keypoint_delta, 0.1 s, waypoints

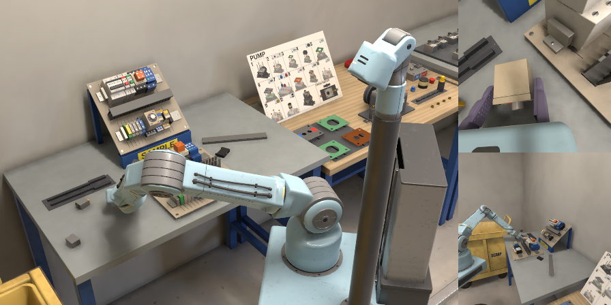R -331 1067 1388, -10 58 81, 99 1 12, 64. Base. Camera 1089, -2 55 83, 100 3 0

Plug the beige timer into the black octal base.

R496508504500500500500500500 B500500500
